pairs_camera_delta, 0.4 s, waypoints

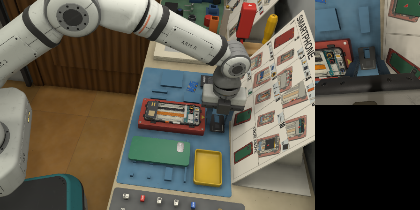R 174 46 876, -2 69 73, 99 11 -8, 41. Base. Camera 681, 2 -69 -72

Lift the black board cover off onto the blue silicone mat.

position x=+0 y=+1 z=+1 rotation rx=-0.4 ry=-0.5 rz=-0.3 grip=+15 | base forward=+0 left=+0 turn_left=+0.0
